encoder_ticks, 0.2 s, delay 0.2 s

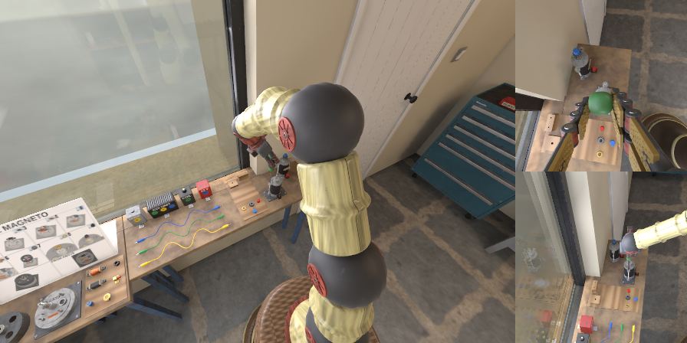R joints -8 20 9 102 -38 48 -80, 644 -37 296, 19 -44 -88, -91 -41 0, 31. Torso joints 284. Camera 51 173 952, 63 -16 -76, -24 -97 0
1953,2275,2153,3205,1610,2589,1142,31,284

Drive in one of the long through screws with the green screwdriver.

2044,2310,2114,3153,1907,2623,839,18,284
